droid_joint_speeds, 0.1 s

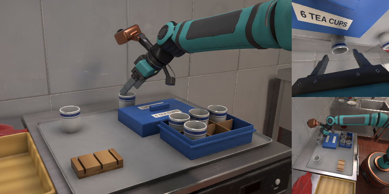R joints -18 22 79 30 48 -49, 924 363 947, 40 52 -75, -79 61 0, 77. Camera -2 487 1211, 94 -18 -30, -18 -98 2

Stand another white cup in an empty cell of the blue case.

[-0.02, 0.05, 0.03, 0.03, -0.07, -0.03, 0.30]
